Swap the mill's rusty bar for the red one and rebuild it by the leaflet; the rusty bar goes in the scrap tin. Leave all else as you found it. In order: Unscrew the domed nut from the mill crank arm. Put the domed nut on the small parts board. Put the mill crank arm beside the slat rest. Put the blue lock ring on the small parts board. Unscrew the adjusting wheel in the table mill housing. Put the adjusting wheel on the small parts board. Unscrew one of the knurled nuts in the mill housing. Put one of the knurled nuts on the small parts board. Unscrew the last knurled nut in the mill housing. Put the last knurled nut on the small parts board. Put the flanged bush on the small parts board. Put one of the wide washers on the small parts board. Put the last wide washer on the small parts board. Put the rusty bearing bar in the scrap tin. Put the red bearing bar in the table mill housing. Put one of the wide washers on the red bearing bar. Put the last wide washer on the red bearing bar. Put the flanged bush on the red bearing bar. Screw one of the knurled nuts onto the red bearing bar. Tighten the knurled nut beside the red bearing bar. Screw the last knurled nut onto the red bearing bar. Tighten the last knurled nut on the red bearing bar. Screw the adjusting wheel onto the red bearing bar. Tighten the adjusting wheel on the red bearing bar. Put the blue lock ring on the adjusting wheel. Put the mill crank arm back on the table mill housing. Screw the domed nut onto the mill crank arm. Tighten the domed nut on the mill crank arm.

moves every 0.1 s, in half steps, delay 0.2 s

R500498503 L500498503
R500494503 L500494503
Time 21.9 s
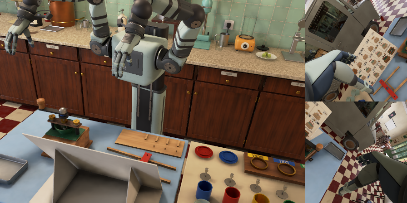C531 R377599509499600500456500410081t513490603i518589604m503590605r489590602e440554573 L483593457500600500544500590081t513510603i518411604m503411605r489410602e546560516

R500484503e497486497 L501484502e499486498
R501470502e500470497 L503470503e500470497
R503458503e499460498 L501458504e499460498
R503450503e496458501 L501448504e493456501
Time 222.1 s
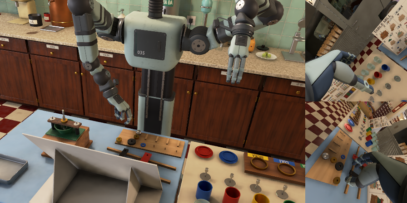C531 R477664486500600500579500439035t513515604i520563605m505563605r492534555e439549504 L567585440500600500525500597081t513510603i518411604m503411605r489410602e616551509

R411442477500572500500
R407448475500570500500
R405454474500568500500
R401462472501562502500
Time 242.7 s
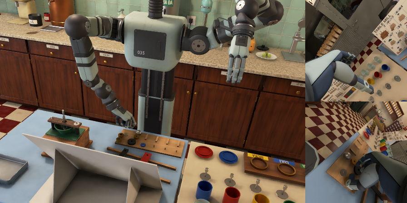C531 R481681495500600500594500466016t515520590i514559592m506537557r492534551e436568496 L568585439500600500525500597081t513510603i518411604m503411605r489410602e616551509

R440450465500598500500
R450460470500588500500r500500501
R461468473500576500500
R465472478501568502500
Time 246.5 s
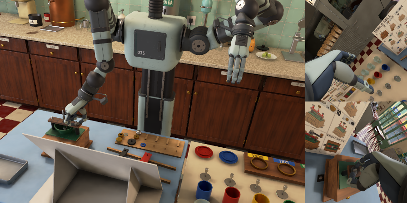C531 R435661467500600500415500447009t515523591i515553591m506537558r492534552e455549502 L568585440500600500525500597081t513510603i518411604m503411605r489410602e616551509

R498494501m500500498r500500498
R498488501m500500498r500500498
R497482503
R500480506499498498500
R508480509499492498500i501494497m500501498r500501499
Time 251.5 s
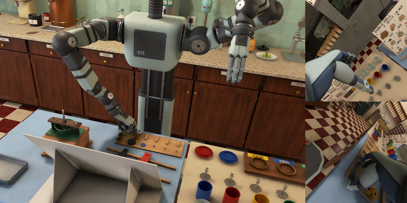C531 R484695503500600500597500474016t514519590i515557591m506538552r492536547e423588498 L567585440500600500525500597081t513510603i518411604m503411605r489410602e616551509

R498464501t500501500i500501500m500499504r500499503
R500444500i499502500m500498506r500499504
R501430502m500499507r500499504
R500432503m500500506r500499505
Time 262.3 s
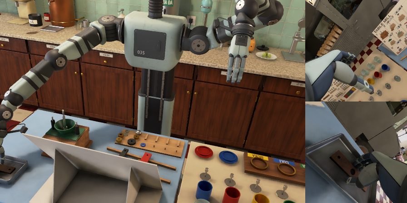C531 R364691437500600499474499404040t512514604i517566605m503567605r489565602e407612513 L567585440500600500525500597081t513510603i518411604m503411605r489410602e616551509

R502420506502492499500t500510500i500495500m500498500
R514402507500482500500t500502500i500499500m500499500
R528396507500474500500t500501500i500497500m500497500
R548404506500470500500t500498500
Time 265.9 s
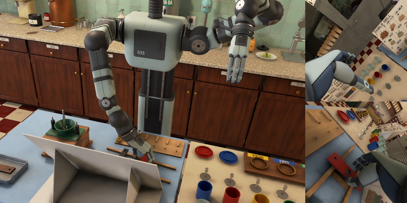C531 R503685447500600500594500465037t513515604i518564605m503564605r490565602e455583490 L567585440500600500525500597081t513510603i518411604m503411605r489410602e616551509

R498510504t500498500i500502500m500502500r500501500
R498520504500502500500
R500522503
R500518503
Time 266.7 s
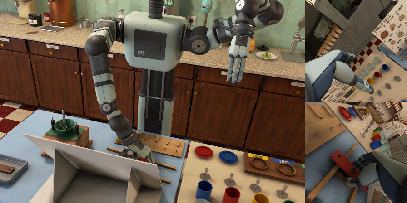C531 R503690447500600500593500464040t513513604i518566605m503566605r490566602e455587490 L567585440500600500525500597081t513510603i518411604m503411605r489410602e616551509

Rt500502500i500499500m500499500r500499500
Rt500505500i500495500m500495500r500496500
hold
Rt500505500m500495500r500495500
Rt500504500i500496500m500495500r500496500
Rt500504500i500496500m500496500r500496500
Rt500504500i500496500m500495500r500496500
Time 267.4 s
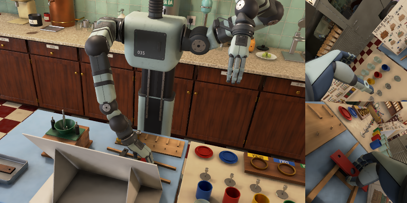C531 R503690447500600500593500464031t513518604i518561605m503561605r490562602e455587490 L567585440500600500525500597081t513510603i518411604m503411605r489410602e616551509

Rt500501500i500501500m501500500r500495500
Rt501511497i500496499m500498499
Rt502522493i500490497m500495498r500498500
R500498503t502529490i499485496m500492497r500497499
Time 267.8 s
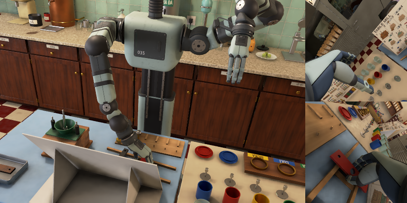C531 R503690447500600500593500464027t513518605i518559605m503558605r490558602e455587490 L567585440500600500525500597081t513510603i518411604m503411605r489410602e616551509

R500488503t501526490r500496499
R500476503t501526490i499484495m501491497
R494462502500504500500
R486450505500508500500i500483495
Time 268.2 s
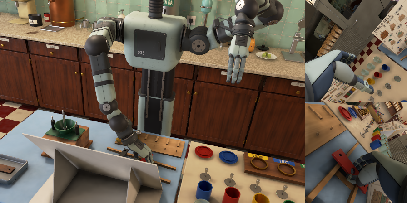C531 R503689447500600500593500464024t514522604i517559605m503558605r489557602e455585490 L567585439500600500525500597081t513510603i518411604m503411605r489410602e616551509

R465438509500514500500
R444432518500522500500
R429432522500532500500
R422432523500540500500
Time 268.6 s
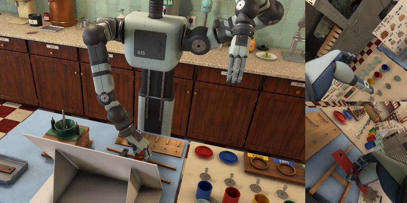C531 R500679448500600500591500459024t514522604i517559605m504558605r489557602e453576491 L568585439500600500525500597081t513510603i518411604m503411605r489410602e616551509

R419430523500546500500
R421432522500550500500
R419434523500554500500
R418438524500556500500
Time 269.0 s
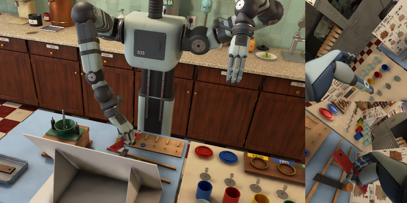C531 R481663453500600500572500431024t514522604i517559605m504558605r489557602e440553502 L567585440500600500525500597081t513510603i518411604m503411605r489410602e616551509

R415442527500556500500t500526490i500484495r501495499
R412446527501556502500
R408452525501556502500
R406458526500552500500
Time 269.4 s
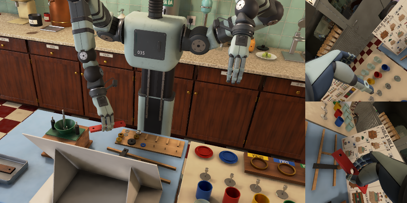C531 R465651458500600500542499409024t514521604i517559605m504558605r489557602e436543511 L567585440500600500525500597081t513510603i518411604m503411605r489410602e616551509

R403466529500548500500
R400474529500544500500e470480545
R402484528501536502500e464490537
R409494527501528502500e463498530
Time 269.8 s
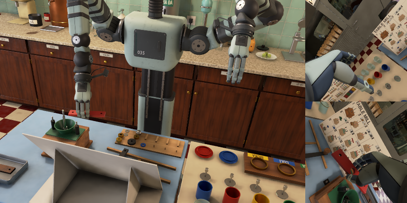C531 R442641464500600500499500400024t514521604i518559605m504558605r490557602e430532525 L568585440500600500525500597081t513510603i518411604m503411605r489410602e616551509

R429504522500518500500e468506518
R451516517500510500500t499526490r500495498e473514505
R473524508
R491532502
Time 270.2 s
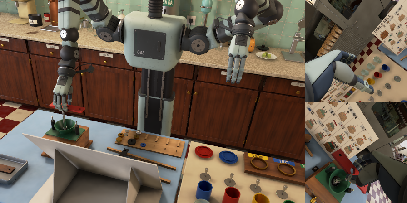C531 R426640469500600500482500402024t514521604i518559605m504558605r490557602e424532530 L567585440500600500525500597081t513510603i518411604m503411605r489410602e616551509

R500536503
R503538503
R500534503
R498526504
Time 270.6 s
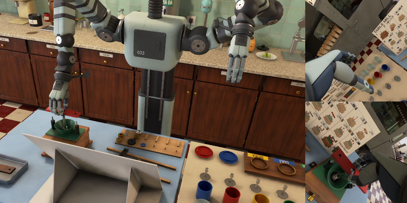C531 R422648470500600500480500402024t513521604i518558605m504558605r489557602e419539525 L567585439500600500525500597081t513510603i518411604m503411605r489410602e616551509

R498514504
R500504503
hold
hold
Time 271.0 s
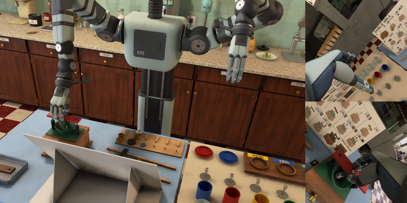C531 R422653470500600500480500402024t513521604i518558605m504558605r489557602e418541523 L567585440500600500525500597081t513510603i518411604m503411605r489410602e616551509

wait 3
R497500503
R497502503
R500504503
R500506503
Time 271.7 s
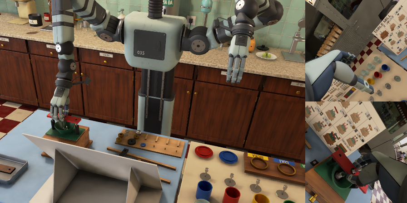C531 R422654470500600500480500402024t513521604i518558605m504558605r489557602e418542523 L567585440500600500525500597081t513510603i518411604m503411605r489410602e616551509

R500506503
hold
R498500501
hold
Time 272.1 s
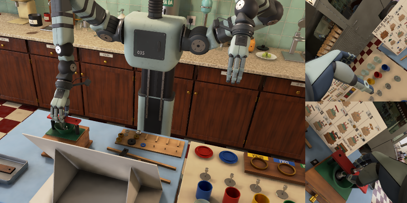C531 R422655470500600500480500402024t513521604i518558605m504558605r489557602e418543522 L567585440500600500525500597081t513510603i518411604m503411605r489410602e616551509

hold
R500504503
R500510506
R498512504
R500512503
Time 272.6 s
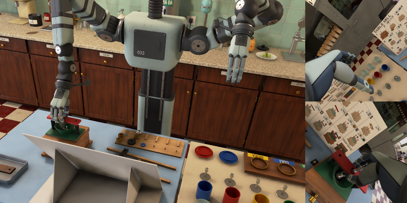C531 R422656470500600500480500402024t513521604i518558605m504558605r489557602e417543522 L567585440500600500525500597081t513510603i518411604m503411605r489410602e616551509

R500512503
R500512503
hold
hold
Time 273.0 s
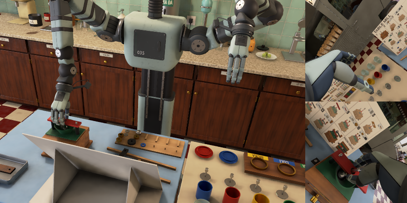C531 R422659470500600500480500402024t513521604i518558605m504558605r489557602e417546520 L567585440500600500525500597081t513510603i518411604m503411605r489410602e616551509

R500500503
hold
Rt499520494i500489497m500494498r501496499
Rt500507498i500496499m500498499r500499500
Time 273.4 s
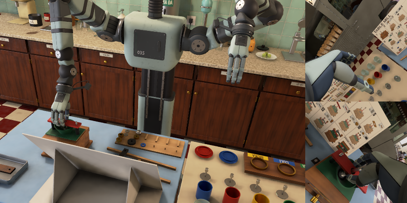C531 R422659470500600500480500402024t513521604i518558605m504558605r489557602e416546519 L567585440500600500525500597081t513510603i518411604m503411605r489410602e616551509

Rt500499500i500501500m500501500r500501500
hold
Ri500501500m500501500r500501500
Rt500500499i500501500m500501500r500501500
Rt500498500i500503500m500503500r500503500
Rt500492500i500507500m500507500r500507500
Rm500506500r500507500
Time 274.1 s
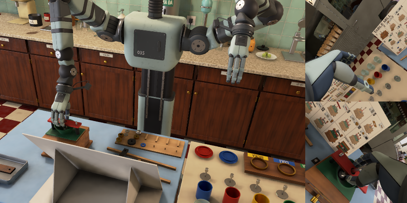C531 R422660470500600500480500402029t513519604i518560605m504560605r489559602e416546519 L567585440500600500525500597081t513510603i518411604m503411605r489410602e616551509

Rt500496500
R500496503i500501500m500501500
R500482503i500499500
R500464503
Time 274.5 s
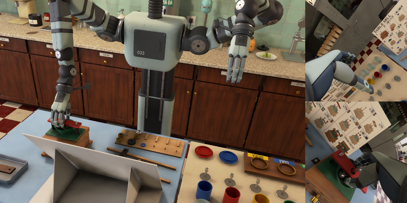C531 R422660470500600500480500402042t513512604i518567605m504566605r489566602e416546519 L567585440500600500525500597081t513510603i518411604m503411605r489410602e616551509

R500442503
R500428503
R501430502
R500440500
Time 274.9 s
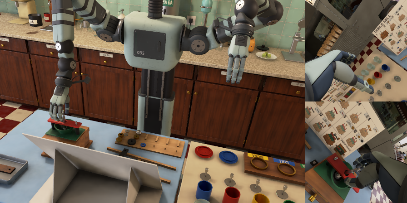C531 R422650470500600500480500402041t513513604i518566605m504566605r489566602e418541524 L567585440500600500525500597081t513510603i518411604m503411605r489410602e616551509

R498466501
R498490501
hold
R498500501
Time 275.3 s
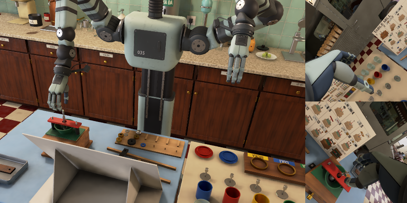C531 R422640470500600500480500402041t513513604i518566605m504566605r489566602e422532532 L568585440500600500525500597081t513510603i518411604m503411605r489410602e616551509

hold
Rt500498501i499503501m500496499r500499500
Rt500491501i498511501m500485490r500489497
Rt500483500i496518500m501474476r501472480
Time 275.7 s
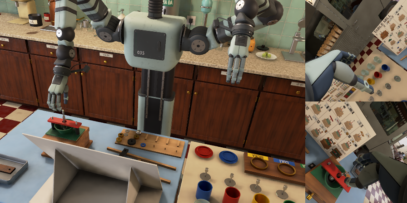C531 R422640470500600500480500402041t513513604i518566605m504566605r489566602e422532532 L567585440500600500525500597081t513510603i518411604m503411605r489410602e616551509

Rt500480499i496519498m501475463r502469464
Rt500484498m502485468r503479461
Ri498506498m501495483r501494472
Rm500498494r500499489
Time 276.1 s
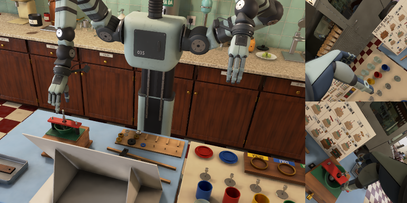C531 R422640470500600500480500402057t513492604i514587605m505537570r491534570e422532532 L567585440500600500525500597081t513510603i518411604m503411605r489410602e616551509

Rm500500497r500500495
Ri500501500
hold
hold
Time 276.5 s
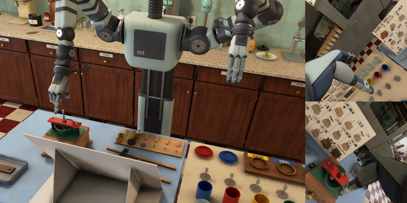C531 R422640470500600500480500402060t513489603i513589604m505536564r492533557e422532532 L567585440500600500525500597081t513510603i518411604m503411605r489410602e616551509

R519500513500494500500t500502501i500493502
R541502525500484500500t500505501i500489498
R561508537499466498500t500508501i500489497
R578516546499448498500t500510497i500491492
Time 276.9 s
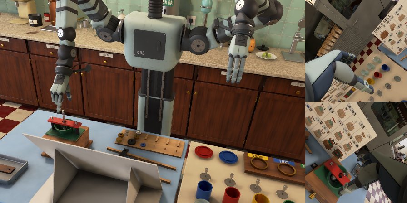C531 R425640471500600500484500401059t513490603i513586605m505536563r492533556e423532532 L567585439500600500525500597081t513510603i518411604m503411605r489410602e616551509

R585526551500428500500t500510493i500492489
R589538553500412500500i500491490
R586550550500402497500t501503495i501491494
R582558548500400497500i501490498
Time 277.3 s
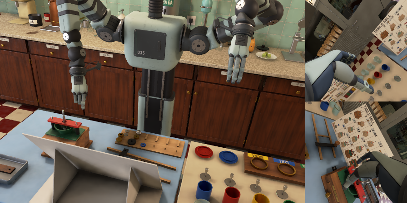C531 R442645481499600500528501404037t514504603i513571596m505536563r492533556e418534533 L568585440500600500525500597081t513510603i518411604m503411605r489410602e616551509

R579564545499404498500t497495492i500495500
R576568545499414498500t498498488i500496500
R574574545500432500500t499504491i500498500
R569578543500452500500t500508493
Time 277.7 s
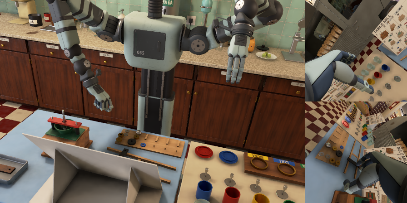C531 R462661492500600500588500453031t513506597i514562592m505536563r492533556e413550518 L567585439500600500525500597081t513510603i518411604m503411605r489410602e616551509

R567580540500476500500t501510496
R563580538t500504499i500498499r500501499
R550574533t500505499i501493498m500500498r500500498
R535568525499500498500t500501500i500501500m500501500r500500499
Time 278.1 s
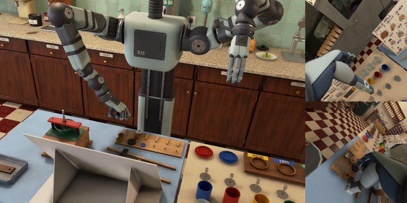C531 R476676499500600501597501474022t513514591i514560592m505536563r492533556e420563505 L568585439500600500525500597081t513510603i518411604m503411605r489410602e616551509

R519554515t501503500i500502501m500501500
R505536506t501502500m500500501r500500501
R500518503498500501500
R497504503
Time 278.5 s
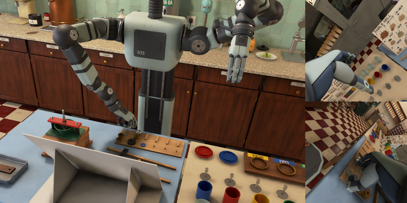C531 R483690503500600500597500474019t513517591i514560592m505537562r492533555e424581498 L567585440500600500525500597081t513510603i518411604m503411605r489410602e616551509

hold
hold
R498508501
R497518500
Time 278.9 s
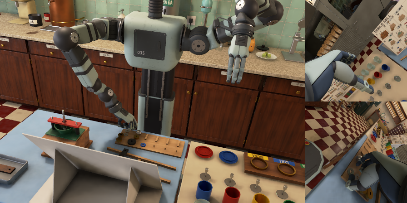C531 R483691503500600500597500474017t514518590i514560592m505537563r492534556e425583497 L567585440500600500525500597081t513510603i518411604m503411605r489410602e616551509

R497518500
R498514501
hold
R498502504
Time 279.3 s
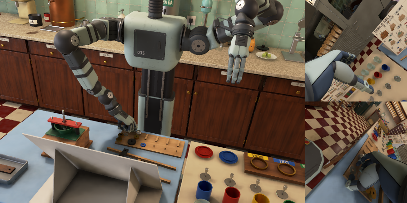C531 R483694502500600500597500474017t514518590i514560592m505537563r492534556e425586497 L567585440500600500525500597081t513510603i518411604m503411605r489410602e616551509

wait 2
Rt500503500i500497500
Rt500505500i500495500
hold
Ri501496501
Rt501502500i501496501
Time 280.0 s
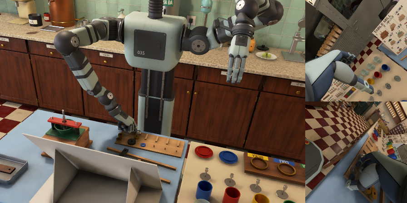C531 R483695502500600500597500474014t514520590i514558591m505537562r492534556e425587497 L567585440500600500525500597081t513510603i518411604m503411605r489410602e616551509

Ri501496501
Rt500502500i500495500
Rt500500499i500499499
Rt500503498i500497498m500500498r500500498
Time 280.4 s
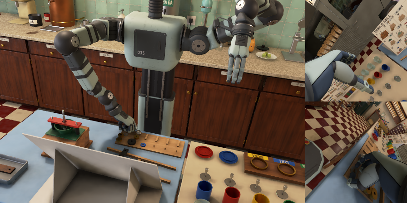C531 R483695502500600500597500474009t514523591i515553592m505536562r492534556e425587497 L568585440500600500525500597081t513510603i518411604m503411605r489410602e616551509

Rm500500497
R498496501t500504499i500496499r500500497
R498490501m500500497
R498484501t500504498i501494498m500500497r500500498
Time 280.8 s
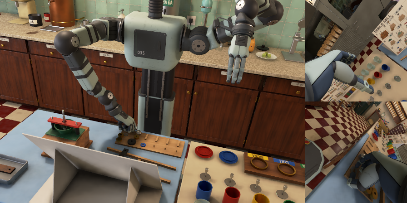C531 R483695503500600500597500474009t514523590i515553591m505537561r492534554e425587497 L567585440500600500525500597081t513510603i518411604m503411605r489410602e616551509

R498480501t500505498r500500498
R497472500500504500500
R492460497500508500500m500500497r500500498
R480448486500520500500
